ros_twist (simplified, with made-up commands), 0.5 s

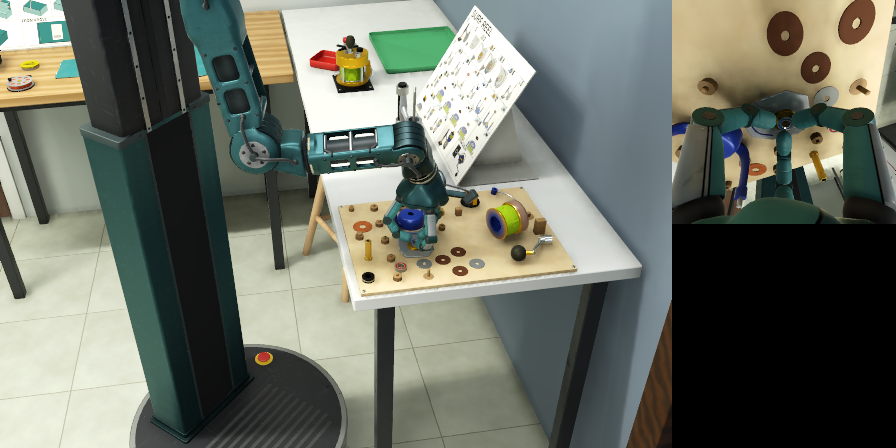R 355 208 18, -2 -14 -99, -13 -98 14, 20, tips 0 -19 135, 16 10 136, -14 8 136. Base. Camera 910 -818 883, -48 66 -57, 82 57 -3

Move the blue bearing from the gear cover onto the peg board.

twist: {linear: {x: -0.001, y: -0.006, z: -0.005}, angular: {x: 0.07, y: -0.01, z: 0.01}}
gripper: {position: 0.023}
thumb: {thumb_x: 0.000, thumb_y: -0.002, thumb_z: 0.002}
index: {index_x: 0.000, index_y: 0.000, index_z: 0.000}
middle: {middle_x: -0.004, middle_y: 0.001, middle_z: 0.002}
cmd_vel: {linear: {x: 0.000, y: 0.000}, angular: {z: 0.000}}
